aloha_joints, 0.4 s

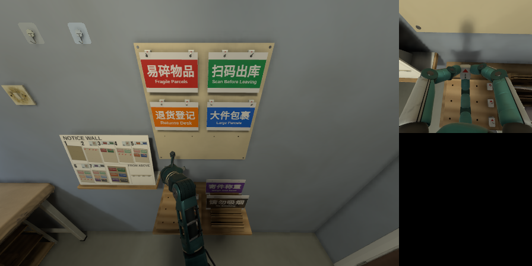R joints -102 24 113 22 -68 125, -52 558 187, 2 71 -71, 85 -39 -37, 20, tips 0 -18 151, 16 9 152, -16 9 151. Torso joints 594. Base. Head 86 33. Camera 36 89 734, 6 84 -54, 100 -7 0
[-1.779, 0.420, 1.976, 0.390, -1.186, 2.175, 0.14, 0.000, -0.018, 0.151, 0.016, 0.009, 0.152, -0.016, 0.009, 0.151, 0.594, 0.000, 0.000, 0.000, 1.501, 0.576]

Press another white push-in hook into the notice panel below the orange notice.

[-1.832, 0.378, 2.044, 0.348, -1.007, 2.077, 0.14, 0.000, 0.011, 0.133, -0.020, -0.013, 0.121, 0.019, -0.011, 0.123, 0.594, 0.000, 0.000, -0.001, 1.500, 0.576]
